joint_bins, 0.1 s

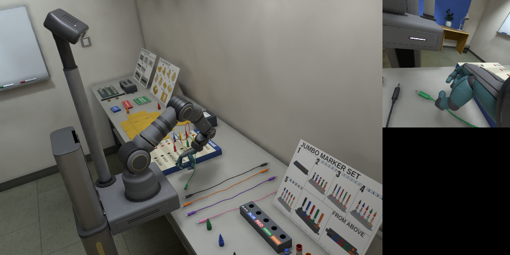R joints -8 57 22 90 4 77 -107, 306 169 70, -33 -40 -86, -79 61 1, 13, tips 14 21 91, 14 58 91, 5 36 63. Torso joints 587. Base. Camera -111 -1135 981, 31 84 -45, 90 -41 -14

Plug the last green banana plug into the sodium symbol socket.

126 131 127 126 126 127 128 43 128 128 128 128 128 128 128 128 128 128 128 128 128
